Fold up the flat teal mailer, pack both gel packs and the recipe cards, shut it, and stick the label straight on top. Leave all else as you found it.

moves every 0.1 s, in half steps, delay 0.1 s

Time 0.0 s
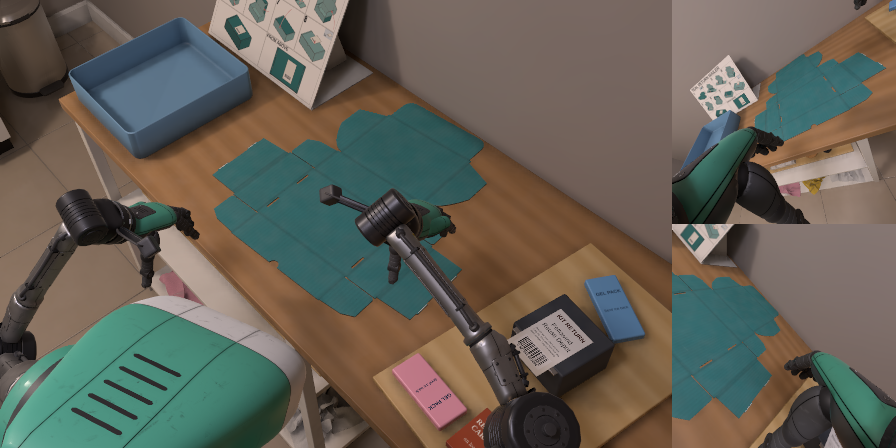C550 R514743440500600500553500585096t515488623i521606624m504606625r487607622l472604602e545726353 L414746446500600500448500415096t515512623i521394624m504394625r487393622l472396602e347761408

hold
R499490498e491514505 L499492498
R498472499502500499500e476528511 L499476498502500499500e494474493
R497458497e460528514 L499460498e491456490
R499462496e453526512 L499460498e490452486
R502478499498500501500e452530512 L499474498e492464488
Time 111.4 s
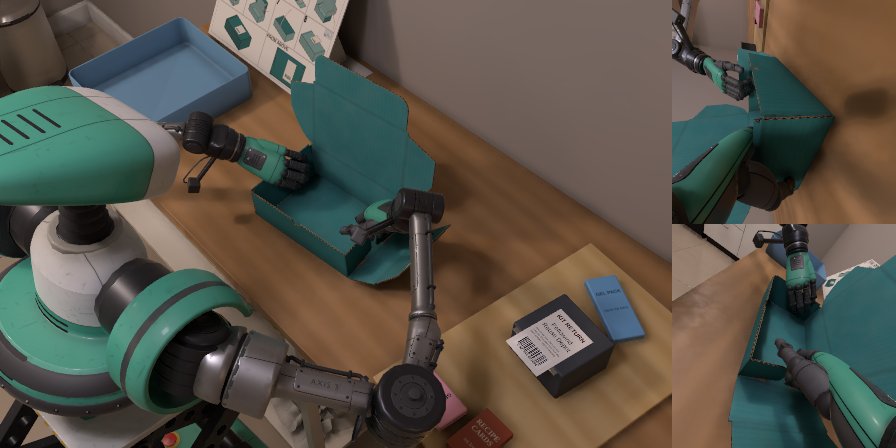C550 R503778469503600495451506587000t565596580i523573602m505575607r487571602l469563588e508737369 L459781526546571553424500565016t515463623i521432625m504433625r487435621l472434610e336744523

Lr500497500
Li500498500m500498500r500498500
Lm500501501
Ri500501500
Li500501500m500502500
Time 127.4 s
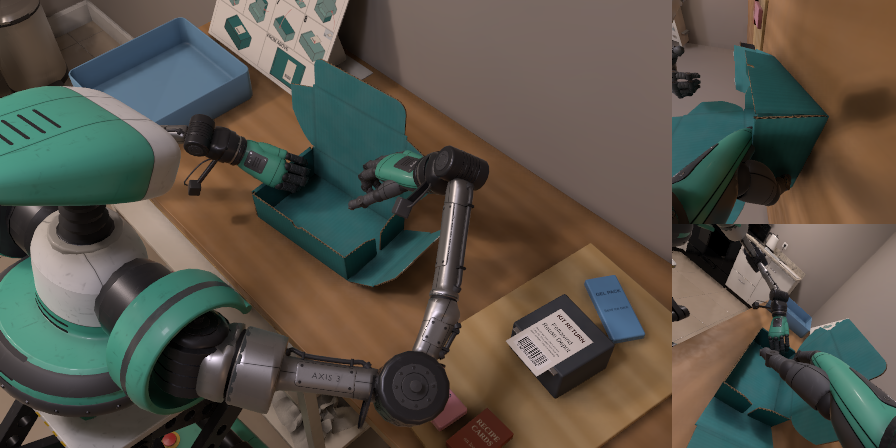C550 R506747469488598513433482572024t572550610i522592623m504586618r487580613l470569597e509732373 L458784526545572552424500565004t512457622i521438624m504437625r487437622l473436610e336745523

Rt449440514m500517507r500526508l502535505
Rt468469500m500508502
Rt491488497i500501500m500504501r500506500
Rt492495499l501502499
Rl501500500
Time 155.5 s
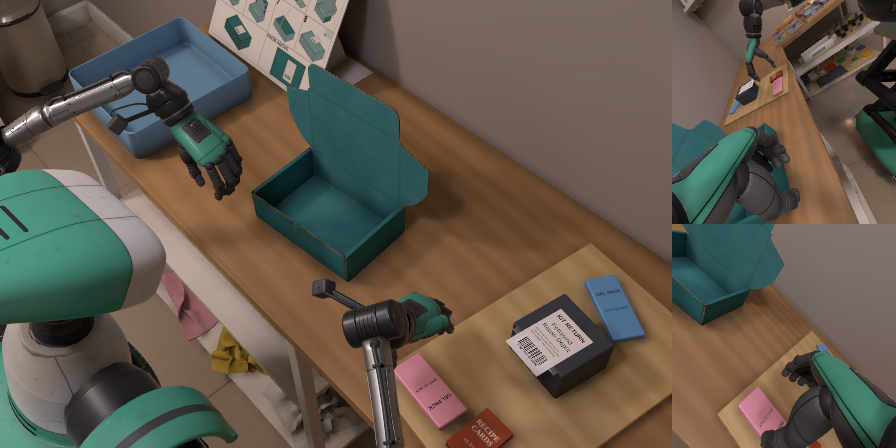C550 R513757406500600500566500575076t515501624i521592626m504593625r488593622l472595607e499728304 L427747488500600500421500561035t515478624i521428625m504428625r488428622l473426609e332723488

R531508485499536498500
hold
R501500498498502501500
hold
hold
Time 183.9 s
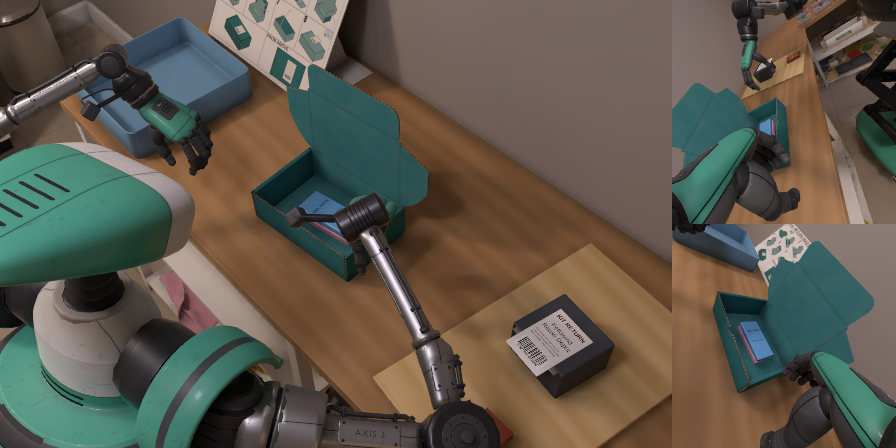C550 R498755447501600501503499600080t515499624i521594625m504594626r488594622l473594607e522730345 L412747503500600500410500543035t515478624i521428625m504428625r488428622l473426609e319723484

R562502379498462501500
R565504381499462502500
R567506382499464502500
R570508383499466502500e431418408
R570508383498466501500e438442433
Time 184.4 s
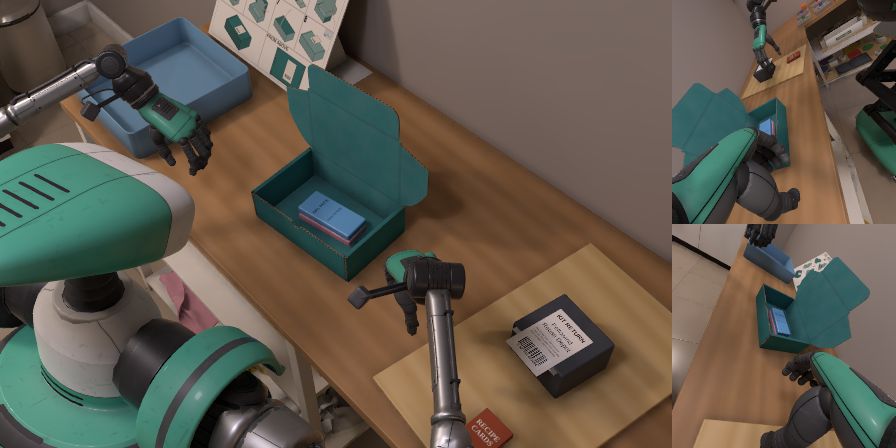C550 R513756418500600500472500596080t515499624i521594625m504594626r488594622l473594607e508709313 L412747503500600500410500543035t515478624i521428625m504428625r488428622l473426609e319723484

R572510385498466501500
R573508382500466500500
R571512381501466502500
R571510381498466501500
R568510390498468501500
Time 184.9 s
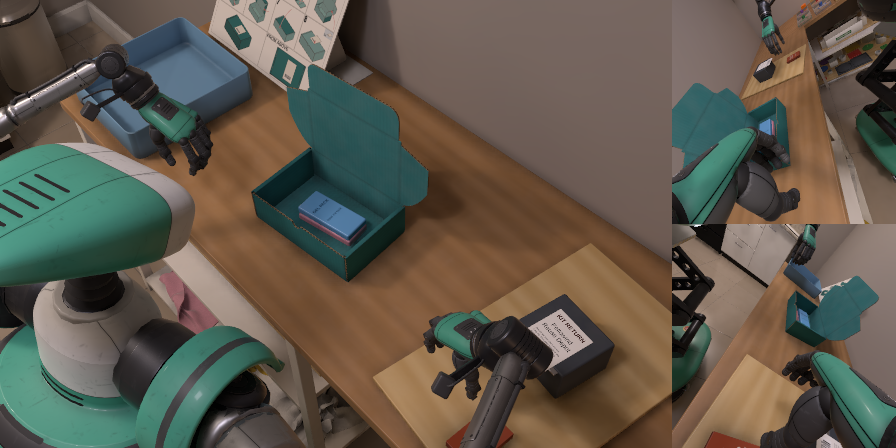C550 R529758392500600501448499585080t515499624i521594625m504594626r488594622l473594607e499703305 L412747503500600500410500543035t515478624i521428625m504428625r488428622l473426609e319723484

R545508428498480501500
R520504469
R502502493
hold
hold
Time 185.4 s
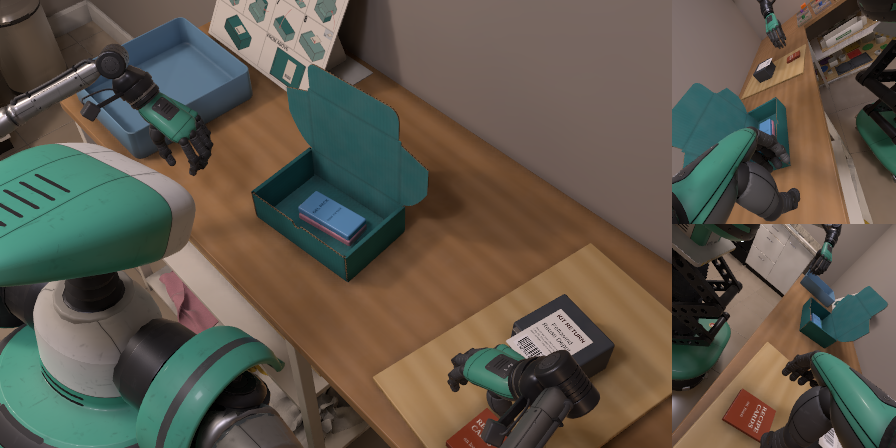C550 R536759380500600500438500578080t515499624i521594625m504594626r488594622l473594607e497702303 L412747503500600500410500543035t515478624i521428625m504428625r488428622l473426609e319723484

hold
hold
R502502499
hold
R502500499
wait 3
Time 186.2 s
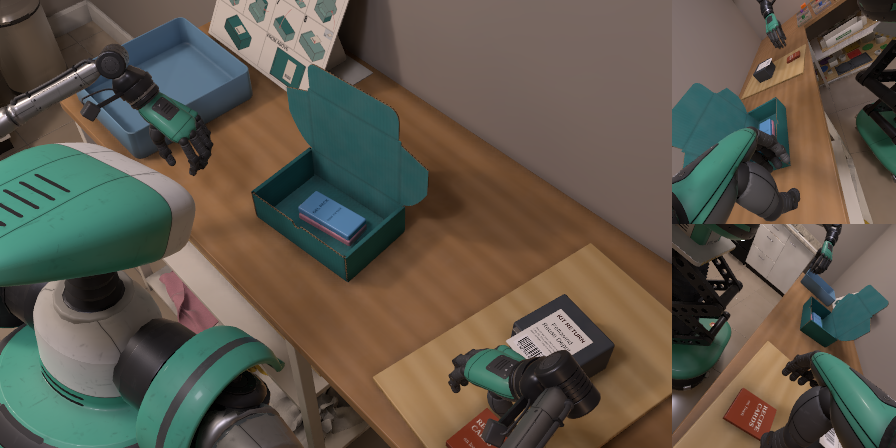C550 R536759380500600500438500578080t515499624i521594625m504594626r488594622l473594607e497703304 L412747503500600500410500543035t515478624i521428625m504428625r488428622l473426609e319723484

R501538498
R503574495500502500500
R504592493
R503582495
R501568498
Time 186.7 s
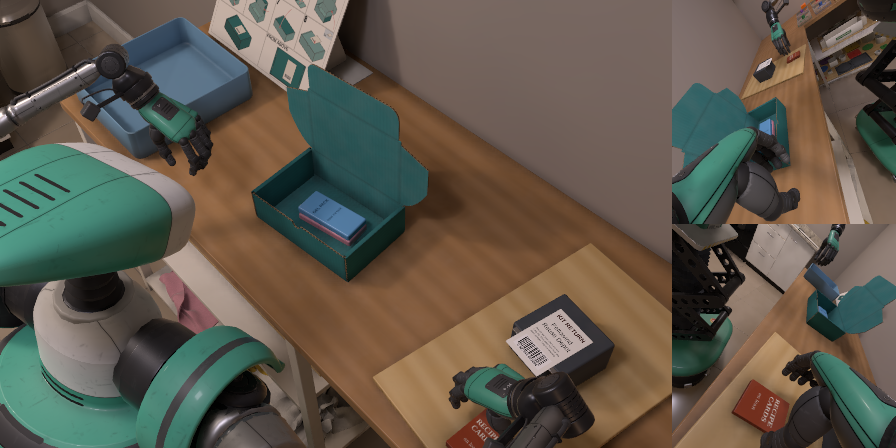C550 R537775378500600500439500579080t515499624i521594625m504594626r488594622l473594607e499704305 L412747503500600500410500543035t515478624i521428625m504428625r488428622l473426609e319723484

R500556500
R500544500
R500536500
R500520500
hold
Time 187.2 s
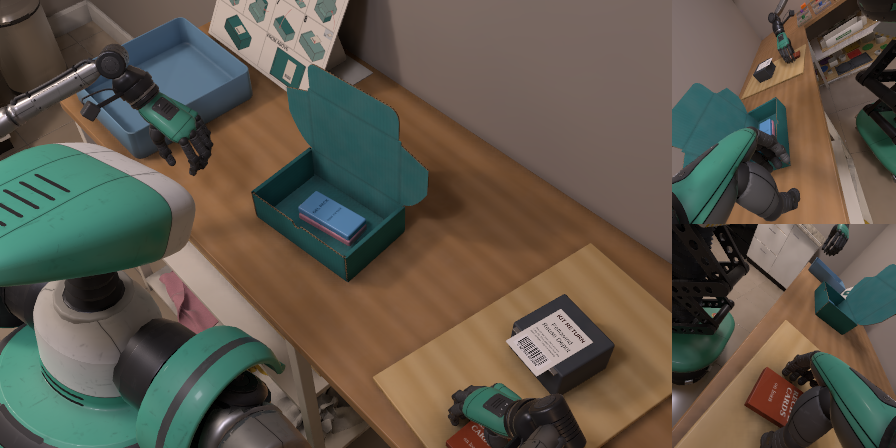C550 R537785379500600500439500579080t515499624i521594625m504594625r488594622l473594607e501706306 L412747503500600500410500543035t515478624i521428625m504428625r488428622l473426609e319723484

hold
hold
R499502498t500504500i500497500m501497500r500498500l500497501
R499500498t500506500i500494500m500495500r500496500l500495502
Rr500496500l500495502
Rt500506500i500494500m500495500r500495500l499496500
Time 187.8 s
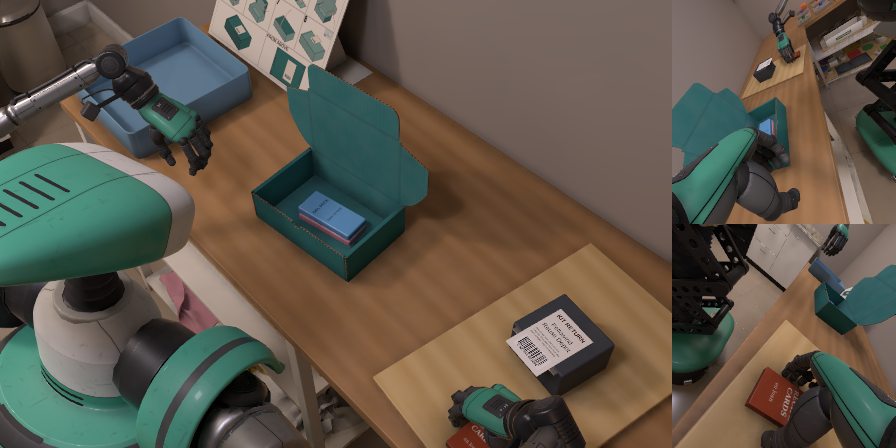C550 R537785378500600500439500579074t515502624i521590625m504593625r488592622l473589609e501706306 L412747503500600500410500543035t515478624i521428625m504428625r488428622l473426609e319723484

R500500500t500506500i500494500m500495500r500495500
Rt500506500i500494500m500495500r500495500l500497500
Rt500506500i500495500m500495500r500495500l500496500
Rt500506500i500495500m500495500r500495500l500495500
Rt500506500i500495500m500495500r500495500
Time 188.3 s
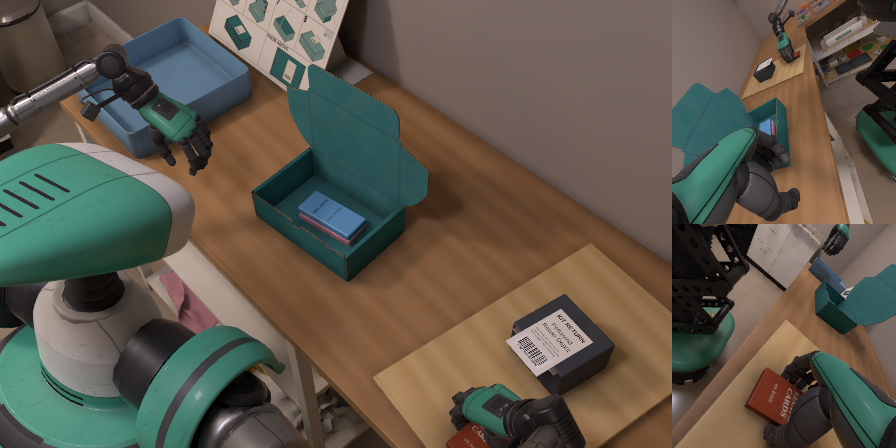C550 R537785378500600500439500579061t515508624i521583625m504587625r488585622l473583609e501706306 L412747503500600500410500543035t515478624i521428625m504428625r488428622l473426609e319723484

Ri500495500m500495500r500495500l500496500
Rt501500500i500499500m500495500r500495500l500495500
Rm500495500r499500500l500495500
Rm500495500r500501500l500496500
Rt500504500i500499500m500501500r500499500l500501500
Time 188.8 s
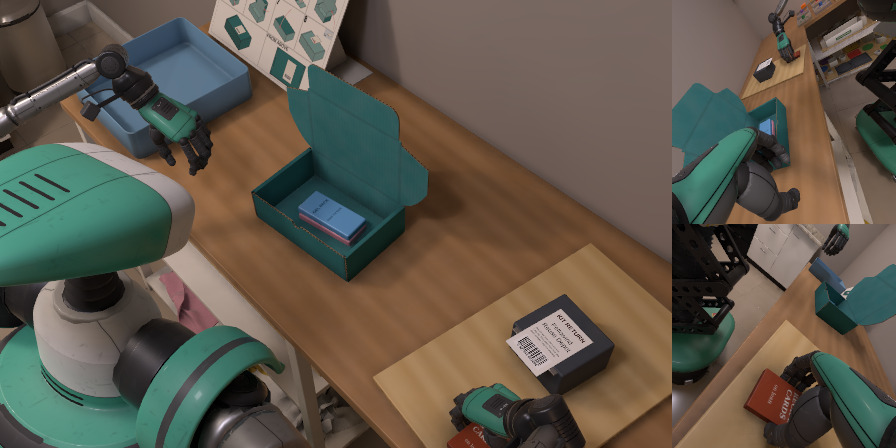C550 R537785378500600500439500579056t515510624i521581625m504581625r487580622l473577609e501706306 L412747503500600500410500543035t515478624i521428625m504428625r488428622l473426609e319723484

Rt500512500i500495500m500499500
Rt501520498i500491499m500497499
Rt501522497i500489499m501495499r500497499
Rt501522497i500488499m501493499
Rr500496499l500499500
Rm500493499
Rr500497500
hold
R498494501
R496478499
